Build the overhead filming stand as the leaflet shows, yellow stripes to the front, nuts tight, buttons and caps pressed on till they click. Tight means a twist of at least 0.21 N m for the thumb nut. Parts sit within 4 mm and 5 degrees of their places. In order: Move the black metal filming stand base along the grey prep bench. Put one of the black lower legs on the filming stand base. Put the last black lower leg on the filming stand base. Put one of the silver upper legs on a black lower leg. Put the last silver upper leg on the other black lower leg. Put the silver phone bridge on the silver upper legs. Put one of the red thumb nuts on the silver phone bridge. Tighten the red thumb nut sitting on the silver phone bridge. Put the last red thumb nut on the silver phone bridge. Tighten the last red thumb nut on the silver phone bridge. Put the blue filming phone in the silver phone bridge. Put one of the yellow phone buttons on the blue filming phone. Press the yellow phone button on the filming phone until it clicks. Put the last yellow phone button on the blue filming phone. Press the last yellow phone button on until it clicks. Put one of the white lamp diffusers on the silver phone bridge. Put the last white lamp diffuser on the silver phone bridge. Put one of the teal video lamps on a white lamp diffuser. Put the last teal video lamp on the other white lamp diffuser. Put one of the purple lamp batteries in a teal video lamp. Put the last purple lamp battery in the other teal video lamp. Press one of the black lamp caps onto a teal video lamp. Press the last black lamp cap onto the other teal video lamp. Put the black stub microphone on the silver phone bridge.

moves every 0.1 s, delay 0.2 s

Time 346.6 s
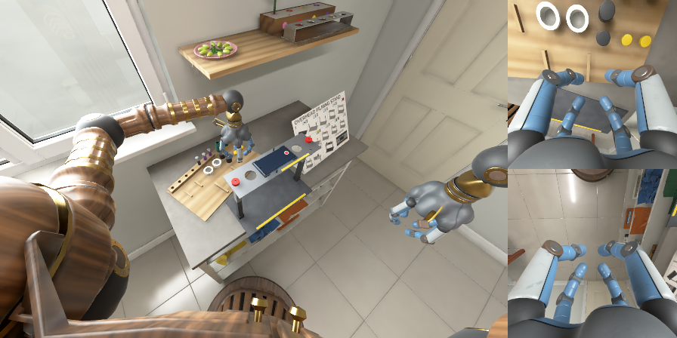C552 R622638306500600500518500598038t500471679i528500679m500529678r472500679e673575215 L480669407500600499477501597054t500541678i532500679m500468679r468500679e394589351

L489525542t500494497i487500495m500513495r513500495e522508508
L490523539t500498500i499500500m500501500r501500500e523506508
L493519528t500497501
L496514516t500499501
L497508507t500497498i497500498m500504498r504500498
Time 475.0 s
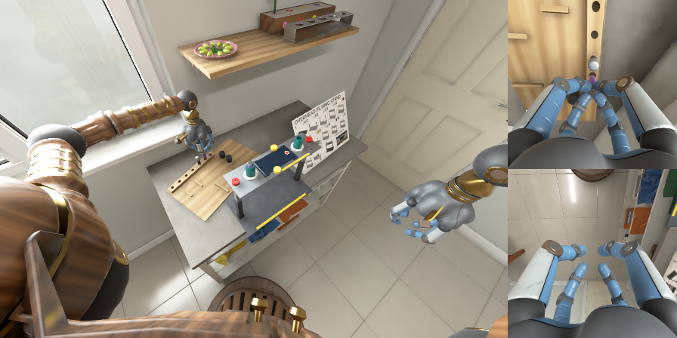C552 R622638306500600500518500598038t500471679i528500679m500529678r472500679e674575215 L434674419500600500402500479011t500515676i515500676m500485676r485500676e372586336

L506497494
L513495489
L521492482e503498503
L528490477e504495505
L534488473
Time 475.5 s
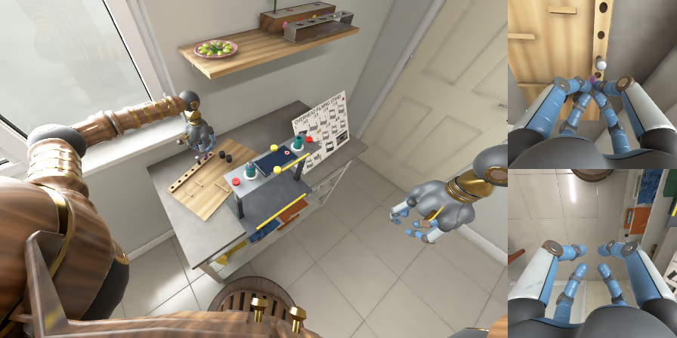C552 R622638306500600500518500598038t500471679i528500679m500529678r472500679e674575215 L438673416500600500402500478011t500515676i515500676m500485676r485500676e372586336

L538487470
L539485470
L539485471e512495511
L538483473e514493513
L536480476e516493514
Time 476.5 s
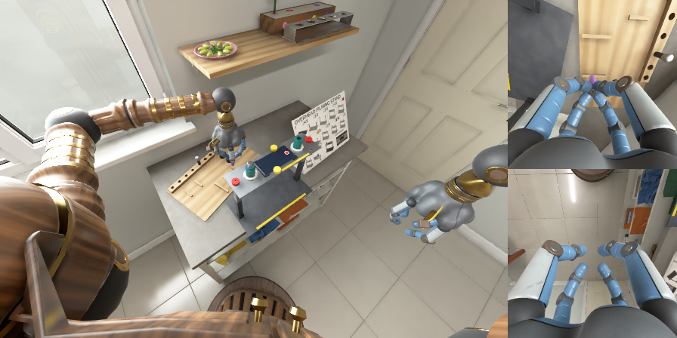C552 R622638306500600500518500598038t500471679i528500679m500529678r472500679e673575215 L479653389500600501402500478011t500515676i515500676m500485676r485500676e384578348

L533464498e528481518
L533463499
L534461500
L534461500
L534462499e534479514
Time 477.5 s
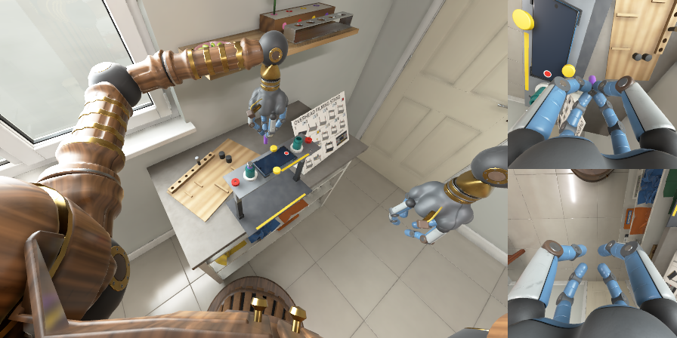C552 R621639306500600500518500598038t500471679i528500679m500529678r472500679e673576215 L515616388499600500402499478011t500515676i515500676m500485676r485500676e413559362

L535467488
L535469486e539481503
L534472485e537481501
L527481488i465500474m500534475
L518492492
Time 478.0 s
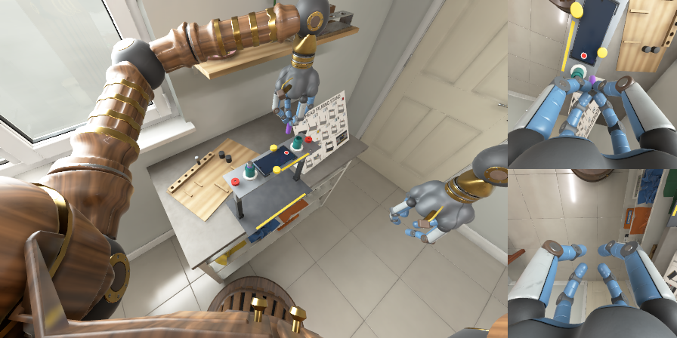C552 R621638306500600500518500598038t500471679i528500679m500529678r472500679e673575215 L535597382499600500402499479011t500515676i515500676m500485676r485500676e432548365

L509503495
L503509497
L500510498
L499507499
L498504499
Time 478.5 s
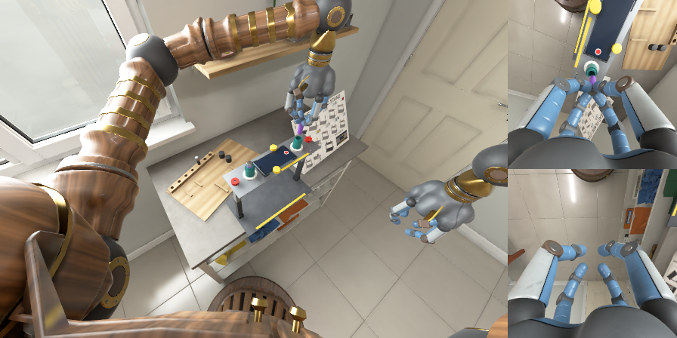C552 R621638306500600500518500598038t500471679i528500679m500529678r472500679e673575216 L543597379500600500402500478011t500515676i515500676m500485676r485500676e441546365

hold
hold
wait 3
L497499499
hold
hold
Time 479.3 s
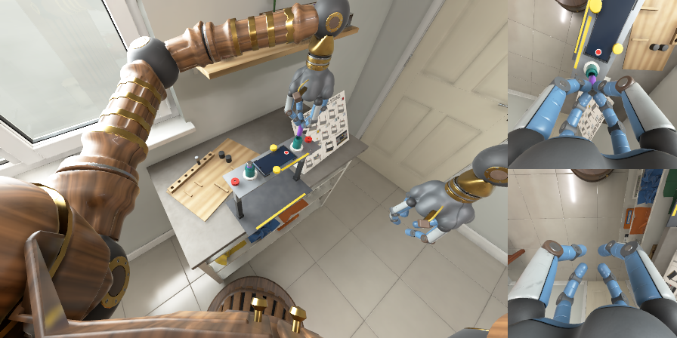C552 R621638306500600500518500598038t500471679i528500679m500529678r472500679e673575215 L543599380500600500402500479011t500515676i515500676m500485676r485500676e441547365

hold
L499501499
L499503498
L499504497
L499504497
L499504498
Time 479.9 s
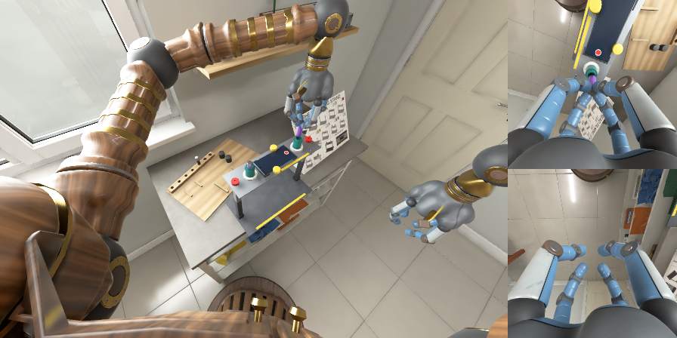C552 R621638306500600500518500598038t500471679i528500679m500529678r472500679e673575215 L543599379500600500402500479011t500515676i515500676m500485676r485500676e441548366

L499504499
L499504499e502500500
L499504499
L498503499
L498504499
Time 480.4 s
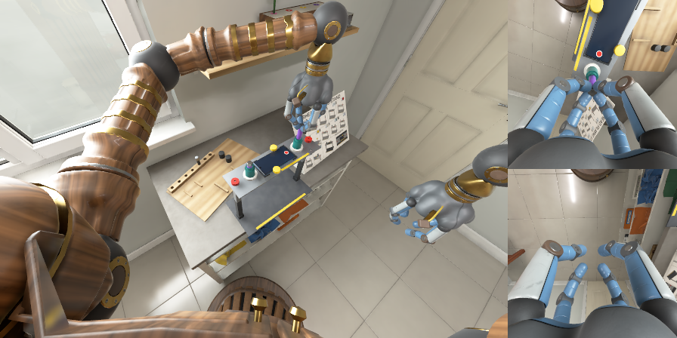C552 R621638306500600500518500598038t500471679i528500679m500529678r472500679e673575215 L543602379500600500402500479011t500515676i515500676m500485676r485500676e441549366

L498504499
L499504499
L499504499
L498505499
L498505499
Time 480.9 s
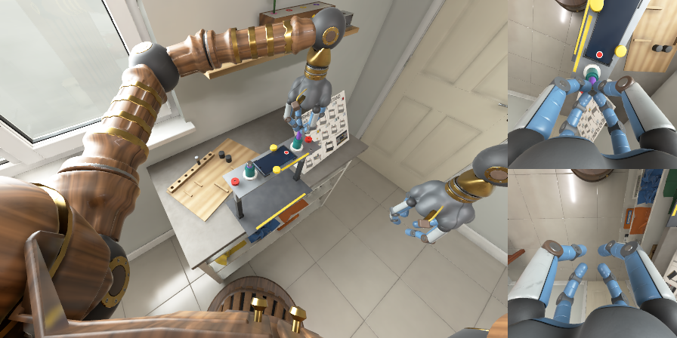C552 R621638306500600500518500598038t500471679i528500679m500529678r472500679e673575215 L543605379500600500402500479011t500515676i515500676m500485676r485500676e440550366

L498504499
L498504499
L498504499
L499504498
L499504498i465501473m501533475
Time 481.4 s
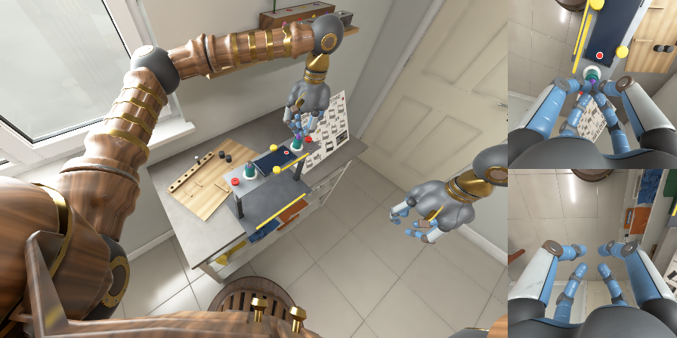C552 R621638306500600500518500598038t500471679i528500679m500529678r472500679e673575215 L543608379500600500402500479011t500515676i515500676m500485676r485500676e440552366

L499504499
L498504499
L498504499
L499505499
L499505499
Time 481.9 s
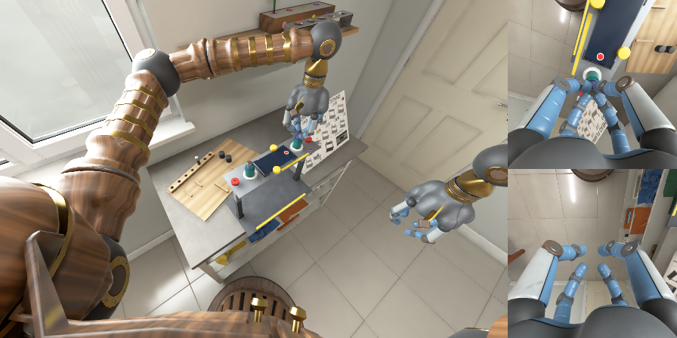C552 R621638306500600500518500598038t500471679i528500679m500529678r472500679e673575215 L543611379500600500402500479011t500515676i515500676m500485676r485500676e440554366

L499504499
L498504499
L498504499e501499500
L498499499e502500500
Le502503500
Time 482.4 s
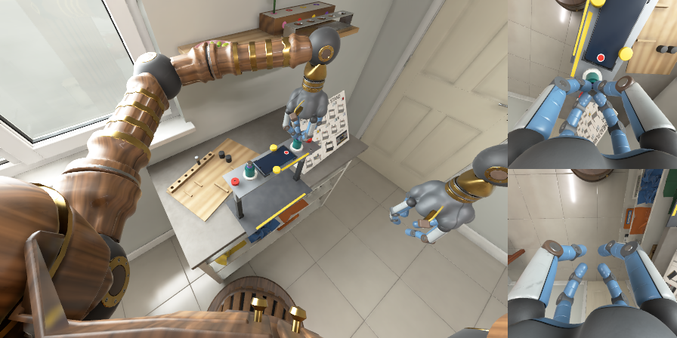C552 R621638306500600500518500598038t500471679i528500679m500529678r472500679e673575215 L543613379500600500402500479011t500515676i515500676m500485676r485500676e440555366

hold
hold
hold
hold
Lt500478485i468501476m500530478r531500477
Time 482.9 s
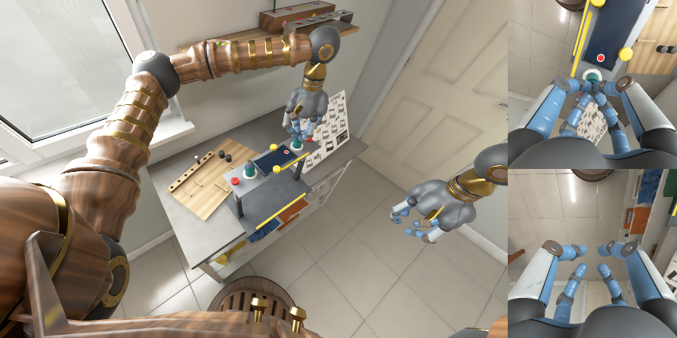C552 R621637306500600500518500598038t500471679i528500679m500529678r472500679e673574216 L543613379500600500402500479011t500515676i515500676m500485676r485500676e440554366

Lt500490494i484500491m500515492r515500491
Lt500501500i500500501m500500501r500500501
Lt500501500i501500500m500499500r499500500
Lt500501499i501500499m500499499r499500499
Lt500501499i501500499m500498499r499500499
Lt500502499i502500499m500498499r498500499
Lt500502500
Lt500501500m500499500
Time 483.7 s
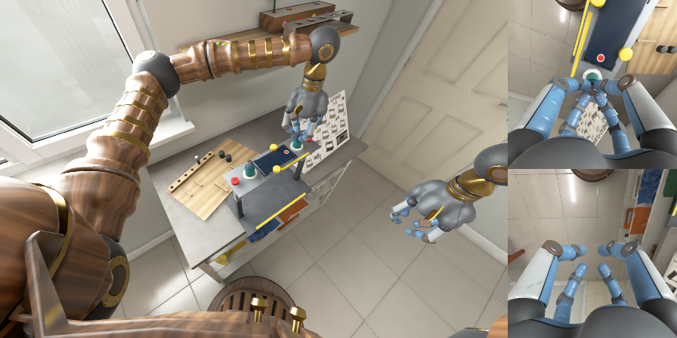C552 R621637306500600500518500598038t500471679i528500679m500529678r472500679e673575216 L543613379500600500402500479018t500519676i518500676m500482676r482500676e440554366

Lt500501501i501500501m500498501r498500501
Lt500503502i503500502m500496502r497500502
Lt500503502i504500502m500496502r496500502
Lt500503502m500496502r496500502
L499494499t500502501i503500501
L498486499m500498501r498500501
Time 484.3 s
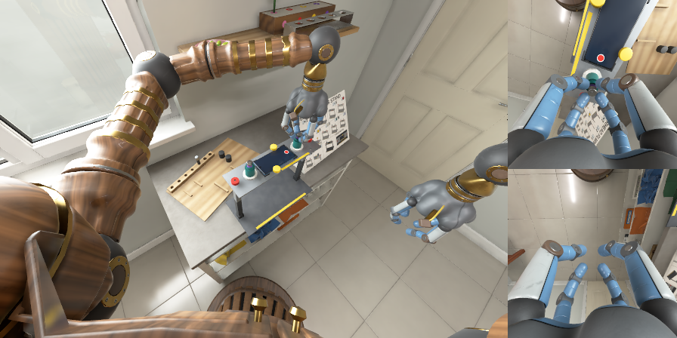C552 R621637306500600500518500598038t500471679i528500679m500529678r472500679e673575216 L543613379500600500402500479025t500522678i522500678m500478678r478500677e440554366

L496481500t500501500
L492480502
L483485506
L474493510
L466503513e472503498
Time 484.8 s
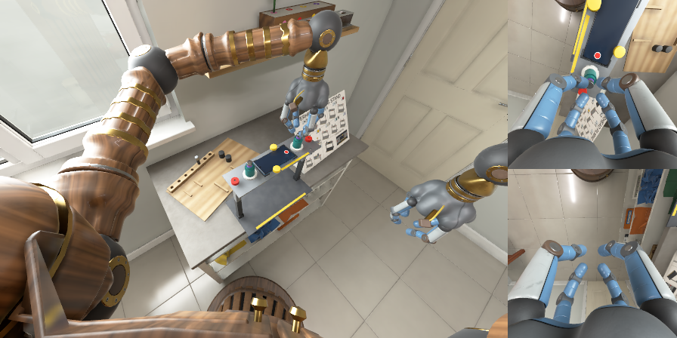C552 R621637306500600500518500598038t500471679i528500679m500529678r472500679e673575216 L541605380500600500402500479029t500524679i524500678m500476679r476500678e439551366

L460511515e468507497
L457518514e467512496
L458524513e467518495
L460528511e469519494
L462532509e468519492
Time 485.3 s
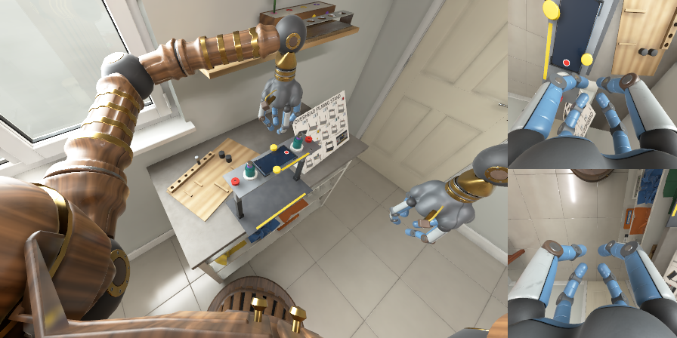C552 R621638306500600500518500598038t500471679i528500679m500529678r472500679e673575215 L521611388500600500402500479029t500524679i524500678m500476679r476500678e423555364

L465535507e471520492
L467537505t500502500i502500501m500498500r498500500e474522491
L470541503t500507500i507500501m500493500r493500500e478525491
L472543502t500508500i508500500m500492500r492500500e478524490
L474545502e481525490
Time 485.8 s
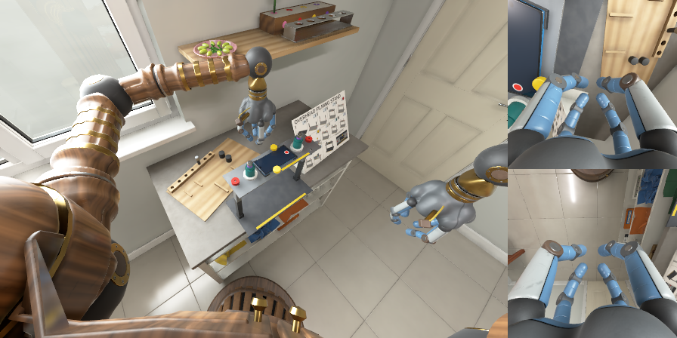C552 R622638306500600500518500598038t500471679i528500679m500529678r472500679e673575215 L503630392500600500402500479031t500526679i525500679m500475679r475500678e405566359

L475545503e484526490
L476542506e486523490
L476540510e488519491
L475536516
L472532522
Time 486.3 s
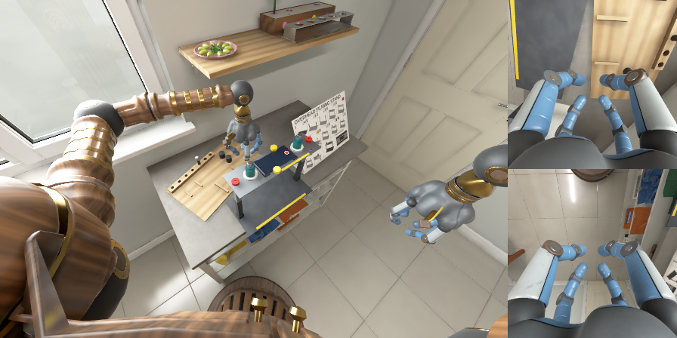C552 R622638306500600500518500598038t500471679i528500679m500529678r472500679e673575215 L488657396500600500402500479046t500533679i532500678m500468679r468500679e393581353

L471529527
L470527531
L469526533e499509497
L469525533e501506499
L476521525e504509500
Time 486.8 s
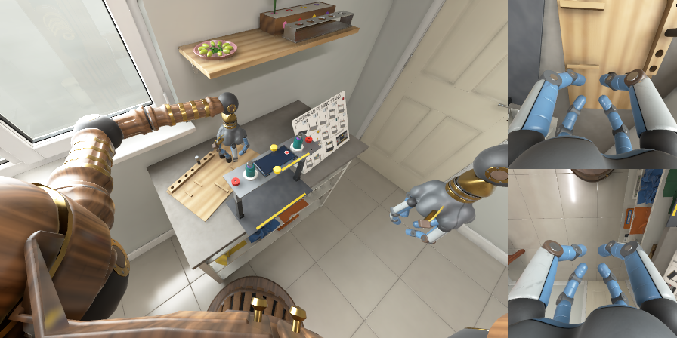C552 R622638306500600500518500598038t500471679i528500679m500529678r472500679e673575215 L473674411500600499402500479046t500533679i532500678m500468679r468500679e390588349

L486516514e504509500
L494510506
L498505502
L500502500
hold
